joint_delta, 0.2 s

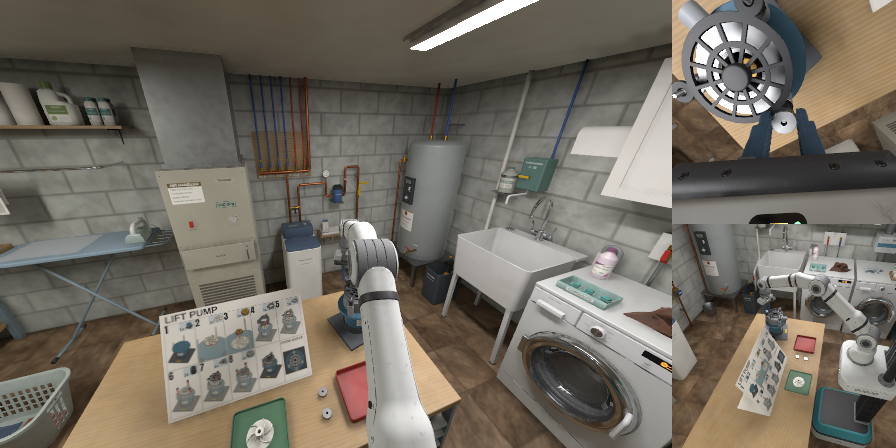R joints 14 49 60 0 71 -168, 726 -171 211, 0 0 -100, 44 90 0, 26. Torso joints 592. Base. Camera 13 121 780, 87 -29 -39, -32 -95 0

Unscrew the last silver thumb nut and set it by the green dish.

R500497501500498502515 B500500500
